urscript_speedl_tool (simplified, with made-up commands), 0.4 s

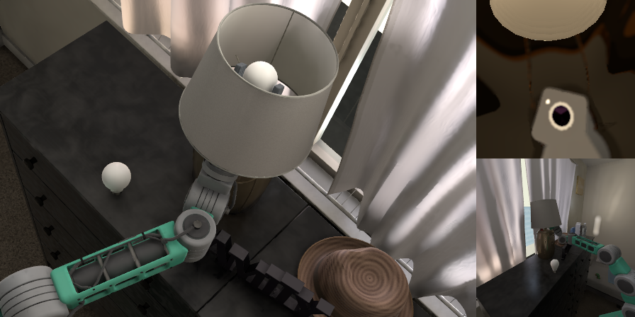R 171 871 638, 23 -83 51, -81 12 57, 66. Camera 1271, 14 87 48, 99 -16 0

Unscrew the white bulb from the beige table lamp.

speedl(in_tool([0.000, 0.005, 0.002, 0.58, 0.13, -0.89]), a=5)
rq_move(125)
